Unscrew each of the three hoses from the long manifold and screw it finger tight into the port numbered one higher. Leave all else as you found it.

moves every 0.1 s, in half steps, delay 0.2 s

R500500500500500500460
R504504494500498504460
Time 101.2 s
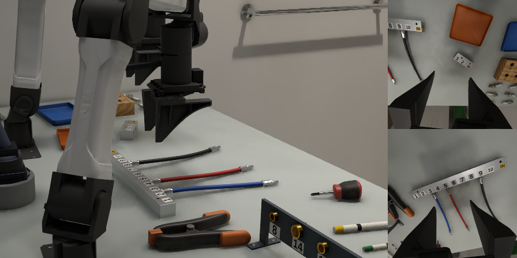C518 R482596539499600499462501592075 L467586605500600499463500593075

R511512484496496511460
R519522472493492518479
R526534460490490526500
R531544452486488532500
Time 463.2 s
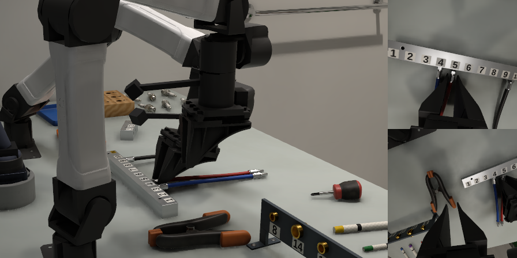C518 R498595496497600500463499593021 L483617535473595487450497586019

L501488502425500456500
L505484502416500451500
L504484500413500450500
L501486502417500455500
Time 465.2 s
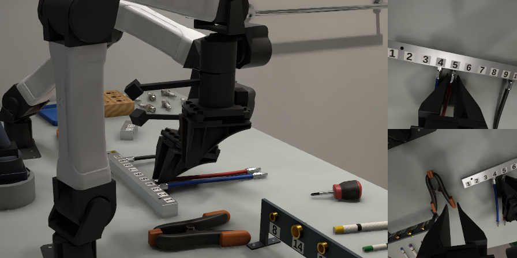C518 R498595496497600500463499593021 L483618535472595488450497586019

L498486501423498457500
L503484503416498451500
L503486501413500450500
L499488503419500454500
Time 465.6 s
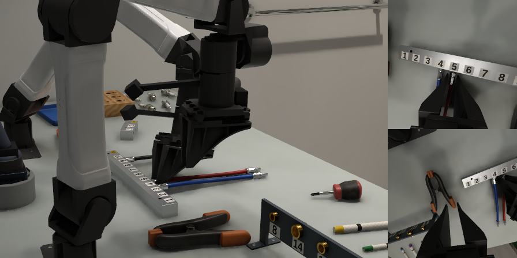C518 R498595496497600500463499593021 L484618534489590458452532582019

L495488504438502468500
L495488504460502478487
hold
hold
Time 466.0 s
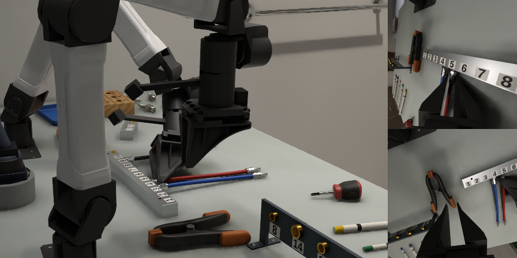C518 R498595496497600500463499593021 L484617534507564424464573558018

hold
hold
L496490502
hold
hold
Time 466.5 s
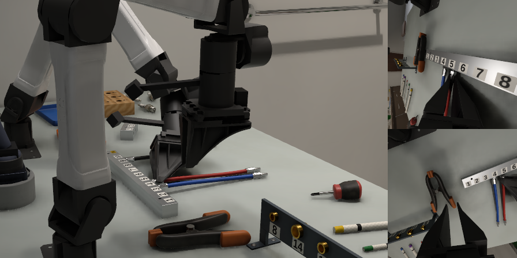C518 R498595496497600500463499593021 L484617534509561421467576555010

L497502499502500499500
L496512495511500504500
L495514498534500518500
L493516499562500532500
L491516499580500544500
L491514499588500547500
L489514500587500550500
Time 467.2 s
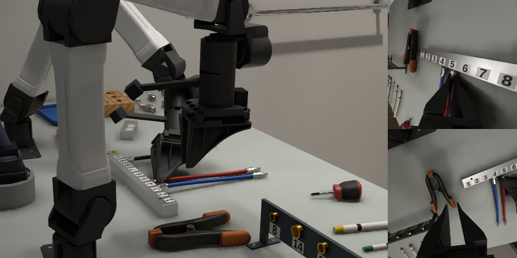C518 R498595496497600500463499593021 L484618534502576435459560569010

L490512502583500547500
L490512502564500538500
L491508499541500524510
L496498500516500511509
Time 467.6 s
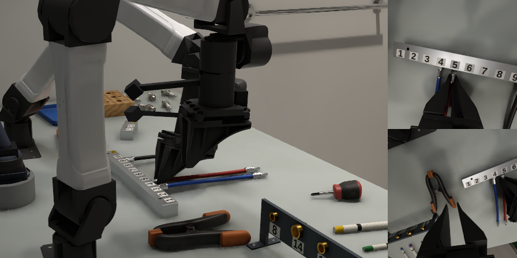C518 R498595496497600500463499593021 L483618534478595478450509586010

L500486500496500500500
L501490497470500485500
L501490497443500470500
L501486502425498458500
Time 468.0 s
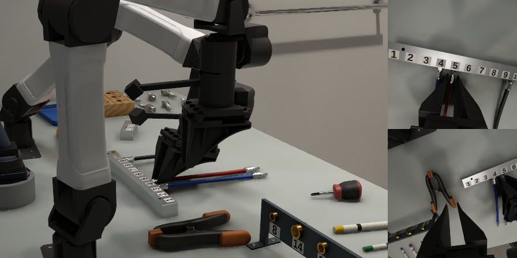C518 R498595496497600500463499593021 L483618534473595485450499587019

L505482502416498451500
L505484502413498450500
L499486503419500454500
L497490503437502466500
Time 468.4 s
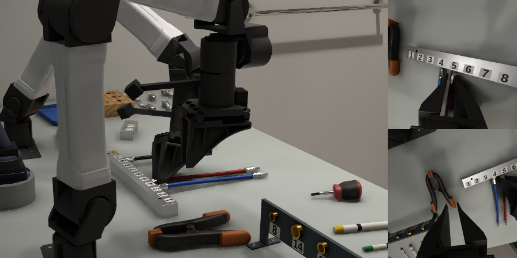C518 R498595496497600500463499593021 L484617534495584446454546576019

L495492504462502477487
L498500501484502489500
L500510500506500498500
L498516501532500514500
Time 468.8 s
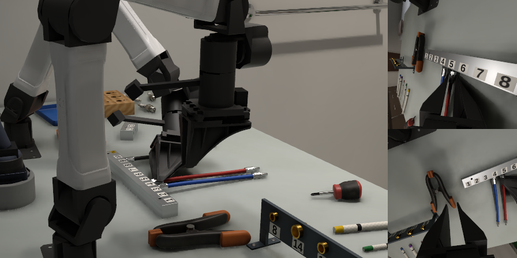C518 R498595496497600500463499593021 L484617534508562422466575556011

L496516502560500529500
L494516502581500541500
L493516503588500547500
L493514503589500549500
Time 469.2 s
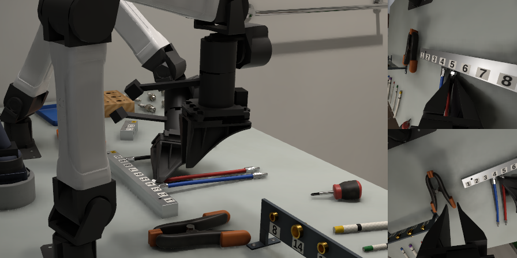C518 R498595496497600500463499593021 L484618534501576435459560569010

L493514503583500547500
L493512503565500535500
L494508501543500523510
L497496499517500510509
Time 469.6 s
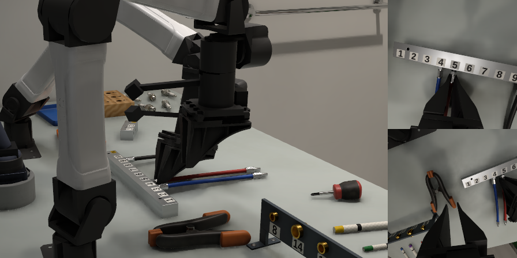C518 R498595496497600500463499593021 L483618534478595477450509586010

L502486499497500499500
L503490497469500483500
L502490495443500468500
L501486502425500456500
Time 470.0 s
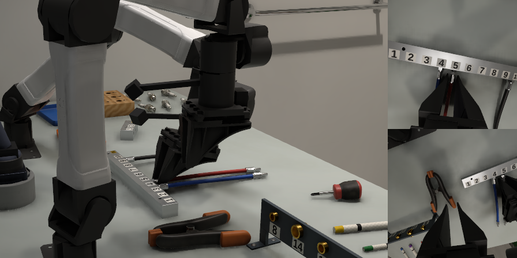C518 R498595496497600500463499593021 L483618534473595486450499587019

L505482502416498451500
L506484504414500452500
L500486504420500456500
L495488504437502466500
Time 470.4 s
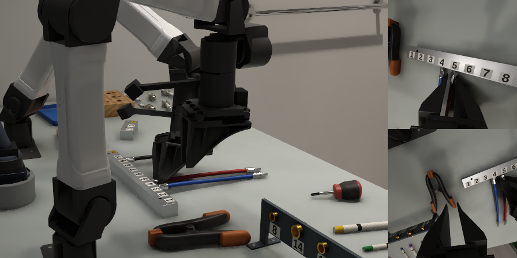C518 R498595496497600500463499593021 L484617534496584446455546576019

L494488502462502477487
L498498501484502489500
L497508499504500500500
L497512499530500515500
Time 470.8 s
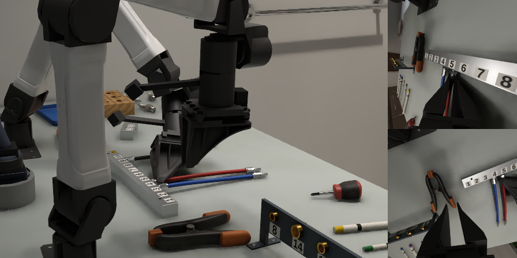C518 R498595496497600500463499593021 L484617534508562422466575557010

L496514500558500529500
L496514500579500542500
L494512501587500545500
L494512502588500547500
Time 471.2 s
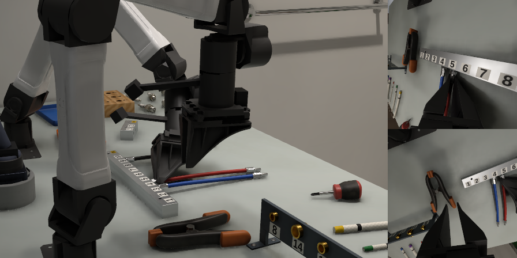C518 R498595496497600500463499593021 L484618534501576435459560569010

L494510502583500547500
L494510502563500536500
L494506502540500522510
L498494501515500509509
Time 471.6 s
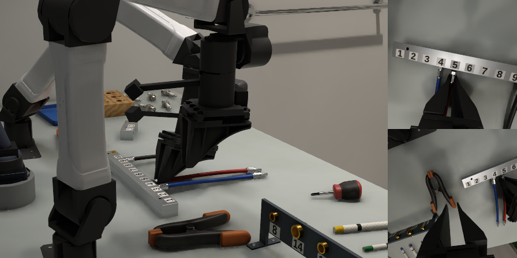C518 R498595496497600500463499593021 L484619534478595478450508586010

L501484497497500499500
L502488495470500485500
L501490493443500468500
L500488500423500457500
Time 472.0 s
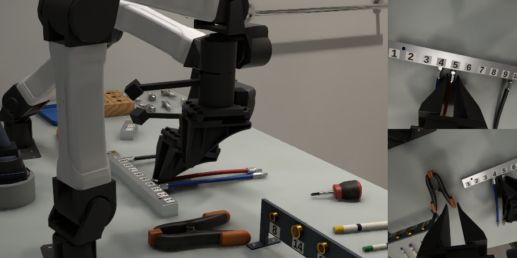C518 R498595496497600500463499593021 L484617535473595486450499587019

L503484501415498449500
L505484502413498450500
L499486503419500454500
L497488503437502466500
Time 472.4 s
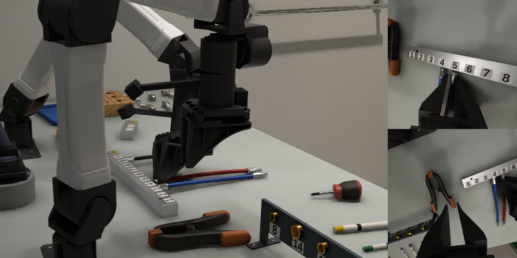C518 R498595496497600500463499593021 L484617534495584447455546576019

L495490504460502478487
L497488503479502487500
L499488503
hold
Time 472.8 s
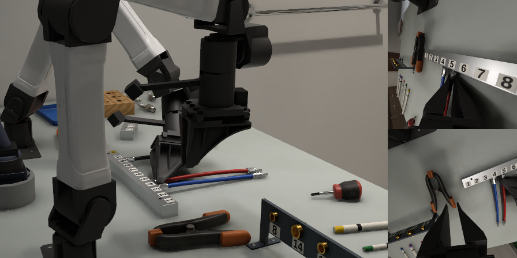C518 R498595496497600500463499593021 L484617534508562422465575556010

hold
hold
L500502500508500503500
L499512498524500511500
L497516499553500527500
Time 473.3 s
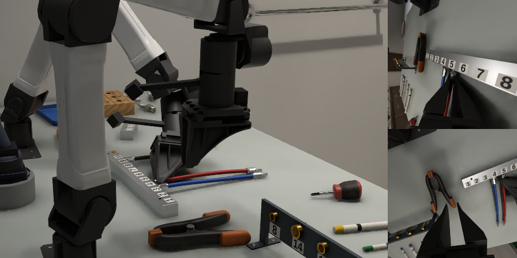C518 R498595496497600500463499593021 L484617534509561421466576555010

L496518500578500540500
L494516501594502551500
L492514501596502552500
L492512501580502544500
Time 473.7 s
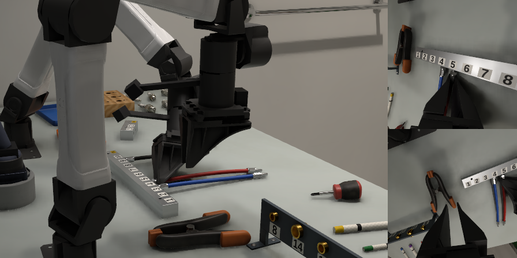C518 R498595496497600500463499593021 L484618534497582443456550575010

L494508501557500532510
L497496499523500512509
L504484498489500494500
L503484497454502474500
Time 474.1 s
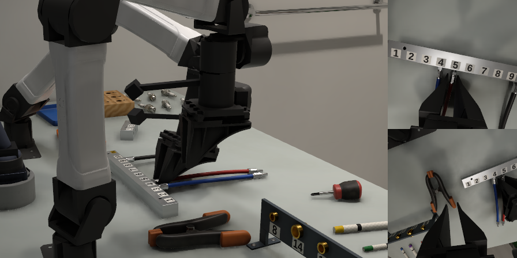C518 R498595496497600500463499593021 L483619534475595482449503586020

L501482497425500458500
L504480505411498449500
L507482506407498446500
L502486506422500455500
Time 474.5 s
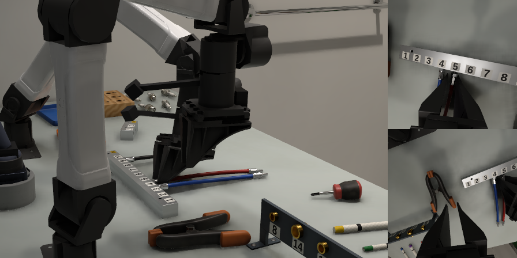C518 R498595496497600500463499593021 L484618534489589457452533581019

L497490503443502468487
L494500501477502488500
L493508499511502504500
L492512501547500523500
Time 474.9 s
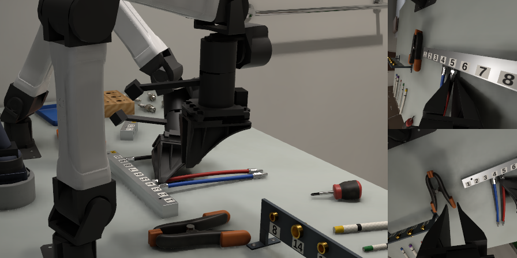C518 R498595496497600500463499593021 L485617534508564424464573558011

L489514500576502539500
L487512501594502551500
L487512501595502555500
L487508501581502546500
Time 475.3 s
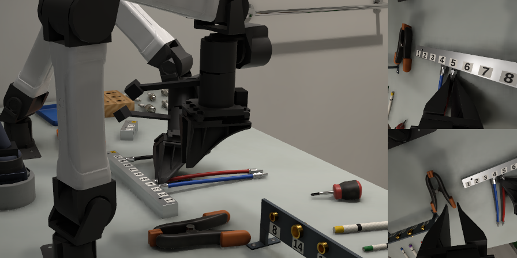C518 R498595496497600500463499593021 L485618534498582443456550575010

L487504501558502534510
L489494500522500515509
L497484497489500496500
L499486494455500476500
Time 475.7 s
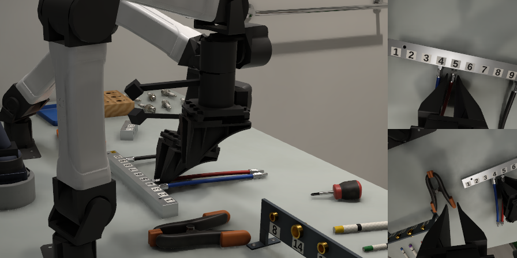C518 R498595496497600500463499593021 L484618535476595482450503586020

L501484497425500458500
L505484502408498448500
L510482502405500445500
L503484503422502455500
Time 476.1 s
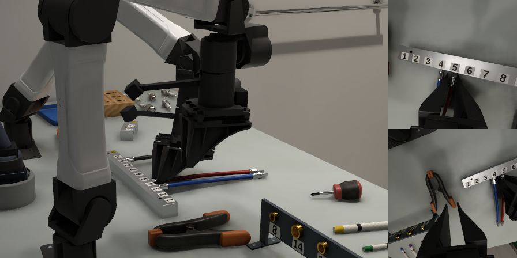C518 R498595496497600500463499593021 L484618534489590457452533581019

L497486503440502467487
L495488504465502480500
hold
hold
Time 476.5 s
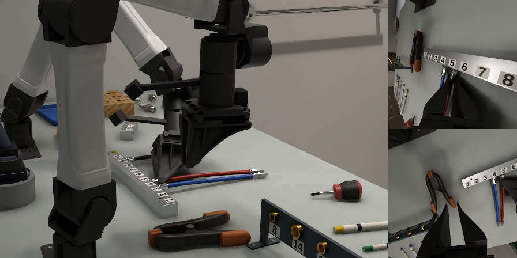C518 R498595496497600500463499593021 L485617534508564423465574558011

L496488502497500497500
hold
hold
L496502500503500501500
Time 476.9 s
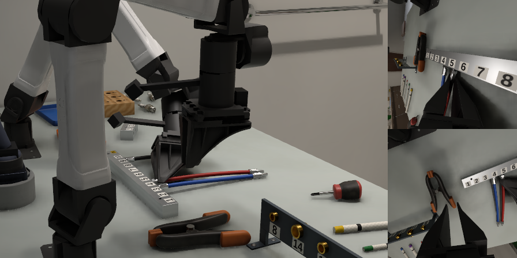C518 R498595496497600500463499593021 L485617534510561421467577555010

L495514498512500508500
L495518498537500521500
L493518499566500537500
L490518502586500548500
L488516503589502549500
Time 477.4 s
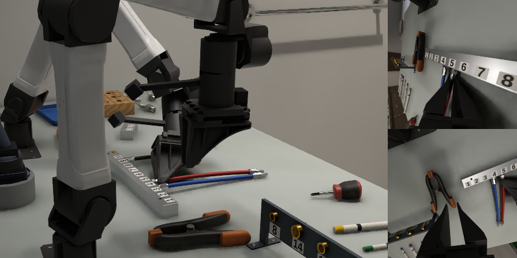C518 R498595496497600500463499593021 L484618534507566425465572560010

L488514503571500539500
L488508503546500526510
L490496502519500514509
L494482501496500500500
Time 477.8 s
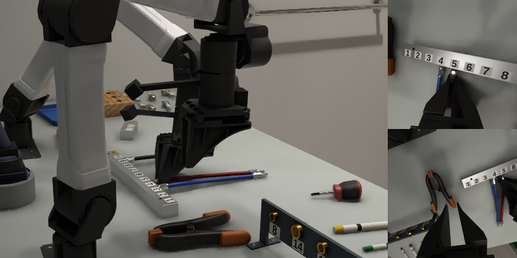C518 R498595496497600500463499593021 L484619534488592462452528583010

L498484496466500482500
L498486496437500466500
L503486503417500455500
L509484505413500450500
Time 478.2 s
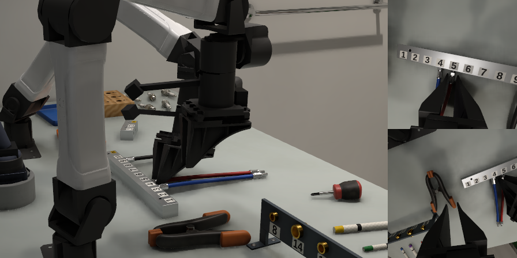C518 R498595496497600500463499593021 L483618534486592464451526584019

L506484504431500460500
L499488503457500475487
L498498501484500489500
L498510501505500502500
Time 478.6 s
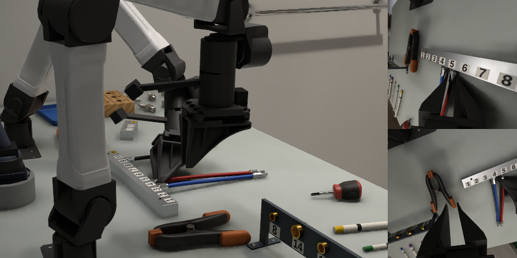C518 R498595496497600500463499593021 L484617534506567426463570561019

L497514503536500517500
L494516502565500535500
L493516503585500546500
L491514504590500548500
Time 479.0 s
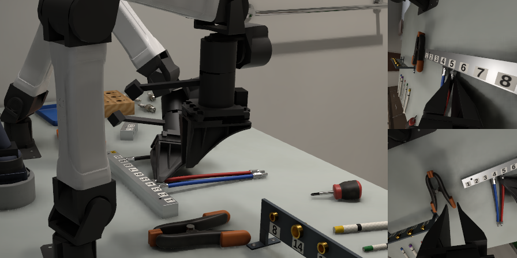C518 R498595496497600500463499593021 L484617534507566425464572559010

L489512505571500539500
L491508504546500526510
L491498504518500512509
L494486502498500501500
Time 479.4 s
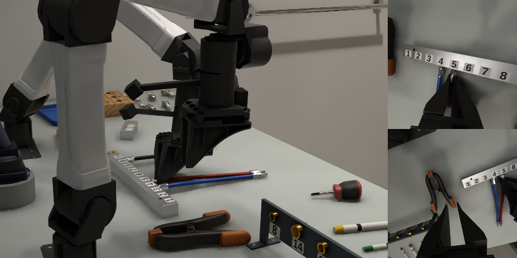C518 R498595496497600500463499593021 L484618534487592462452528583010

L502486499468500481500
L501486497437500466500
L503486503417500455500
L509486505414500452500
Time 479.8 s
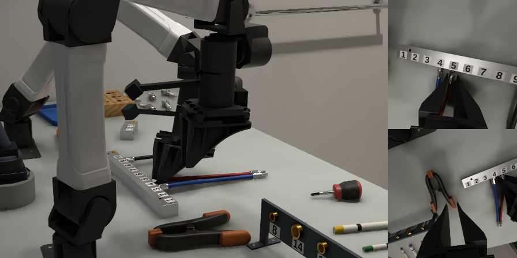C518 R498595496497600500463499593021 L483618534486592463451526584019

L504486505433500461500
L497488503457500475487
L496498502484500489500
L496510500505500502500
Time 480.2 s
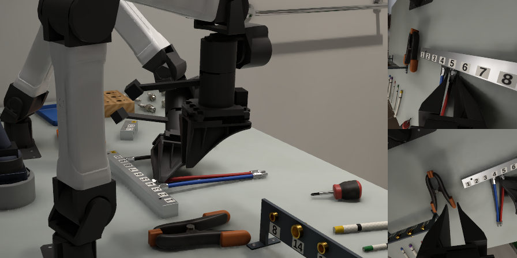C518 R498595496497600500463499593021 L485617535506568427463570561019

L496514500536500517500
L494516501564500533500
L492514501585500546500
L490512502589502549500
